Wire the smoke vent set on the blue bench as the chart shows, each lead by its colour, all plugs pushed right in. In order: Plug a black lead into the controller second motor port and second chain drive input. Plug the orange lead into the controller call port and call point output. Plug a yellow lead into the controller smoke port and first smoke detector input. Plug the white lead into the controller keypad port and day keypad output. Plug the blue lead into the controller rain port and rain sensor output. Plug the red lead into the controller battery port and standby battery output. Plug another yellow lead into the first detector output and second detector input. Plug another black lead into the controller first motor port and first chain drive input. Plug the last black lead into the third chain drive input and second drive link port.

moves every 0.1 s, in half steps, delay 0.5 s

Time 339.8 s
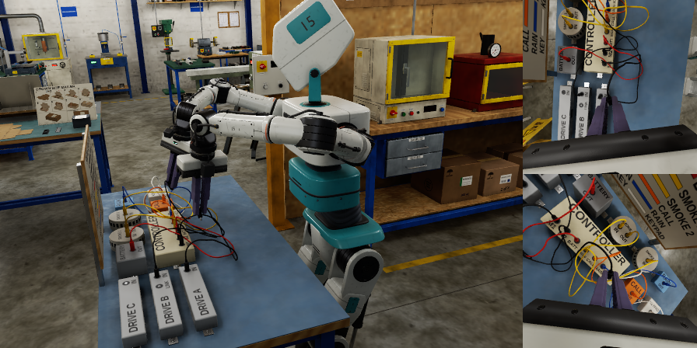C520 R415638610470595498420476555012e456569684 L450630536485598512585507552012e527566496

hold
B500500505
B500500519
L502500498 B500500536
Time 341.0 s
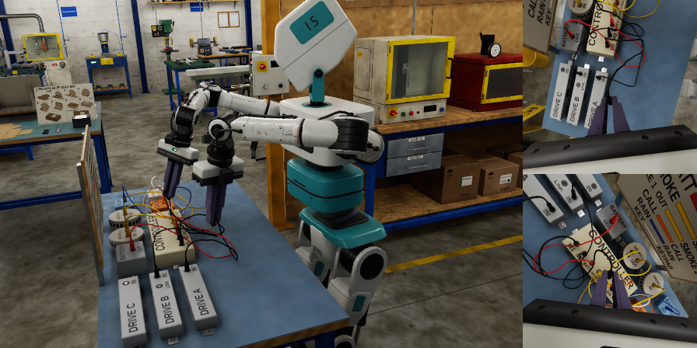C520 R418637585470595492413476543012e448569668 L463630520482598510576508565012e545567492

hold
hold
hold
hold
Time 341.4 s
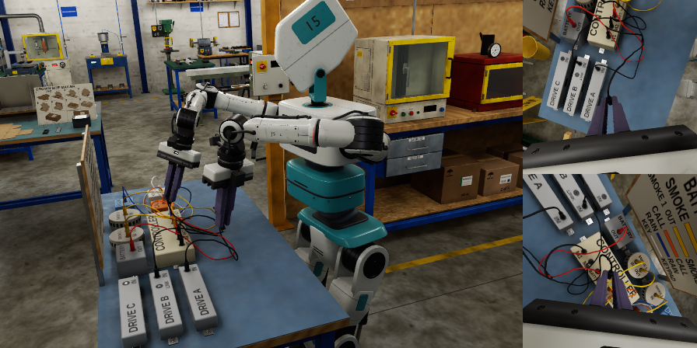C520 R420637580470595490411476539012e445569661 L467630516481598509573508568012e553567492

R497500488 L494500499
R494500474498500500500 L484500496502500502500
R485502453494504503500 L467502493504498504500
R480502434488508503500 L455506488509498507500
R474504414480510504500 L445510487513496513500
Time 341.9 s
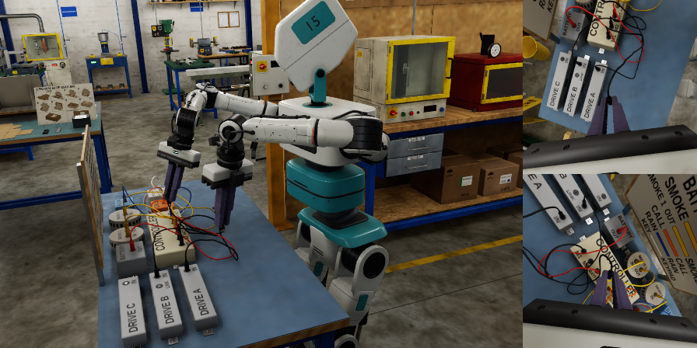C520 R420637580470595490411476539012e445569661 L467630516481598509573508568012e553567492

R471508404474512506500 L436512486518496516500
R471510402473516509500e511518445 L432518486518496518500e478528500
R470512400473516509500e515520444 L433524488520494518500
R468516401471516509500e515530444 L435528490520494518500
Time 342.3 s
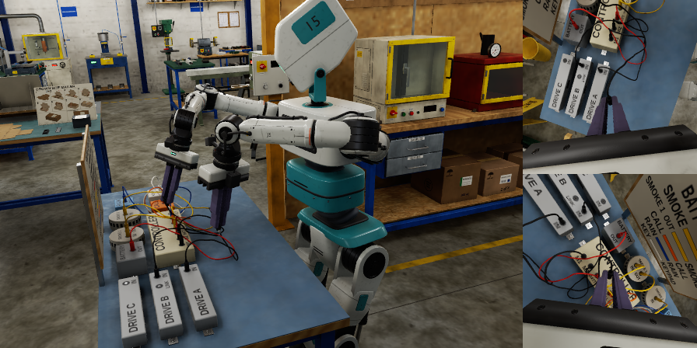C520 R418637574470595489412476541012e445570656 L463630515480597511572507569012e550567492

R469524405469516509500e515534446 L433532490520494520500
R469530407467516509500 L435542490522494522500
R471534408467518509500 L439548492524494522500
R474542418467518509500 L445554493522494520500
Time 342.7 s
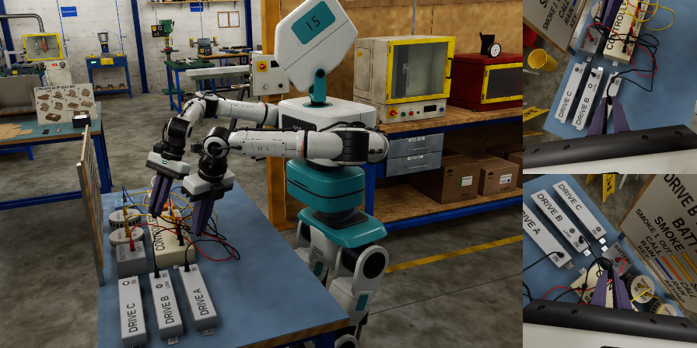C520 R412639554465591477417481553012e447575644 L450633513470593522570506571012e545573493

R477546432471516509500 L453560494520494518500
R483550449480510506500 L466560497513496513500
R489550465 L476556496
R494542478 L486546497500498502500
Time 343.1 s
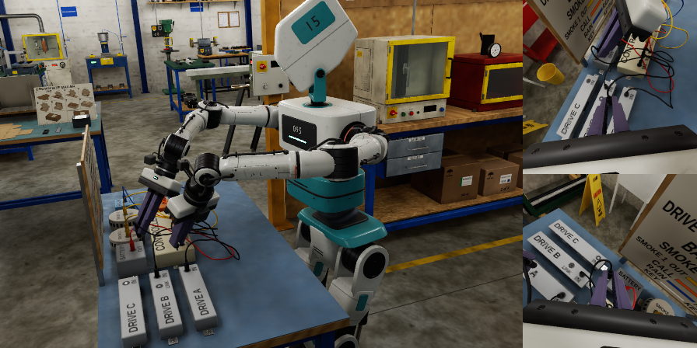C520 R405644533456582463426489566012e451582631 L435641511457583535566503575012e540584493

R497534490 L492538501
R498524496 L498526500
R500516498498500500500 L500514500e496502502
L500504500e498494500
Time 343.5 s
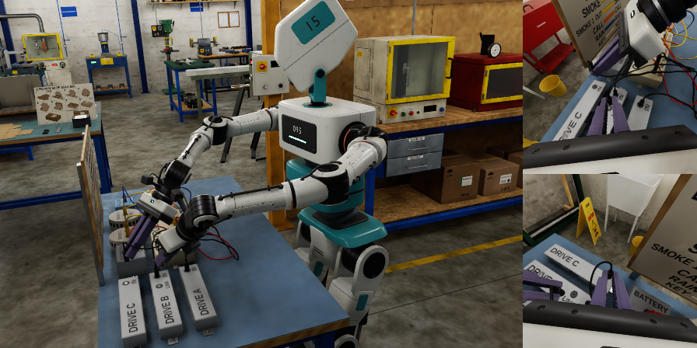C520 R400654518447571454434499575012e457594620 L425654510446571545564500577012e535598495

R500502502
hold
hold
R500506500 L500508500
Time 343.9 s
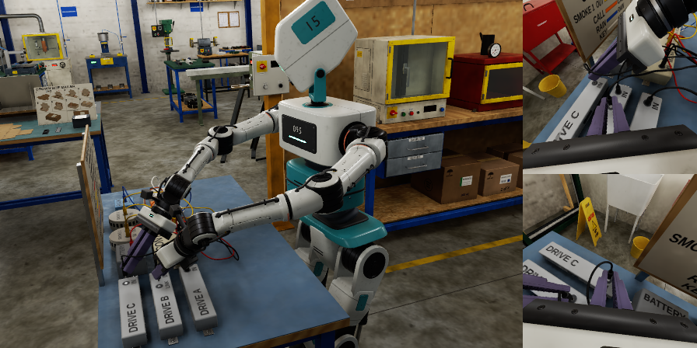C520 R399662515447571453434500575012e461600615 L423662509445571545563500578012e532603497

R498512500 L500514498
R500514500 L500514500
R500512500 L500512500
R500512500 L500512500
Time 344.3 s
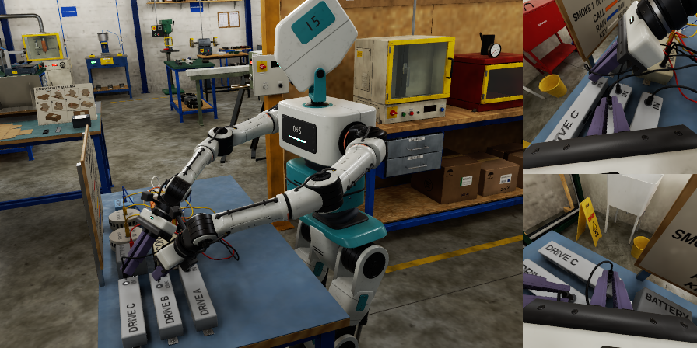C520 R399663515447570453434500575012e461601616 L423663509445571544563500578012e532602497

R500512500 L500512500
R502514502 L502516500
R502518502 L502518500
hold
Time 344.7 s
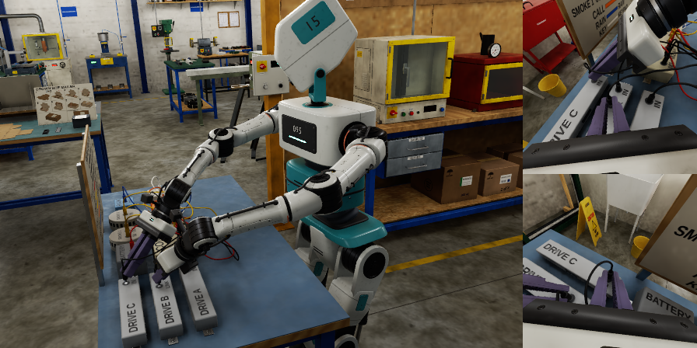C520 R399665515447570453434500575012e461602616 L423665509445571544563500578012e532604498

hold
hold
R502522502 L502522500
R502528502 L504528498
